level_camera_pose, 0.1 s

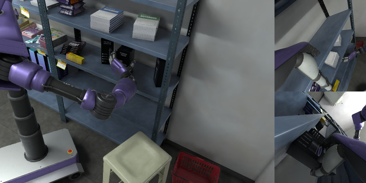R -23 986 1600, 32 -10 94, -95 0 32, 129, tips 27 5 218, 37 160 220, 7 159 219, -22 161 213, -49 164 188. L -376 367 1598, 0 100 0, -88 0 -48, 168, tips 26 19 216, 37 -182 218, 7 -183 219, -22 -184 213, -49 -181 180. Camera 1141, 5 64 77, 100 -8 0
R494747650532490594405500532129t500500500i500500500m500500500r500500500l500500500 L406592649500600500412500452168t500500500i500500500m500500500r500500500l500500500

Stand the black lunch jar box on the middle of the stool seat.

R494747650532490594405500532124t500501499i500496500m500496500r500495500l501487503
